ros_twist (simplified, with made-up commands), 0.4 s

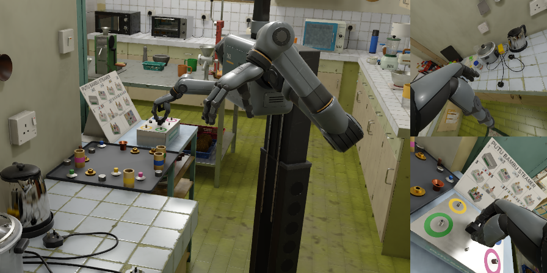R 216 -600 108, 4 -4 -100, 83 -55 6, 14, tips 18 31 124, 25 62 126, 6 61 125, -14 43 56. L 381 471 458, 0 0 -100, -100 0 0, 96, tips 17 13 122, 29 -106 123, 6 -107 125, -18 -107 121. Base. Camera 879 1476 791, -38 -87 -33, -92 38 5

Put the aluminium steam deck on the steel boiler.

right_twist: {linear: {x: 0.001, y: -0.001, z: 0.000}, angular: {x: 0.00, y: 0.00, z: 0.00}}
right_gripper: {position: 0.028}
right_thumb: {thumb_x: -0.001, thumb_y: -0.025, thumb_z: 0.000}
right_index: {index_x: 0.003, index_y: 0.028, index_z: -0.002}
right_middle: {middle_x: 0.000, middle_y: 0.026, middle_z: -0.001}
right_ring: {ring_x: 0.000, ring_y: -0.003, ring_z: 0.010}
left_twist: {linear: {x: 0.000, y: 0.000, z: 0.000}, angular: {x: 0.00, y: 0.00, z: 0.00}}
left_gripper: {position: 0.096}
left_thumb: {thumb_x: 0.000, thumb_y: 0.000, thumb_z: 0.000}
left_index: {index_x: 0.000, index_y: 0.000, index_z: 0.000}
left_middle: {middle_x: 0.000, middle_y: 0.000, middle_z: 0.000}
left_ring: {ring_x: 0.000, ring_y: 0.000, ring_z: 0.000}
cmd_vel: {linear: {x: 0.000, y: 0.000}, angular: {z: 0.000}}
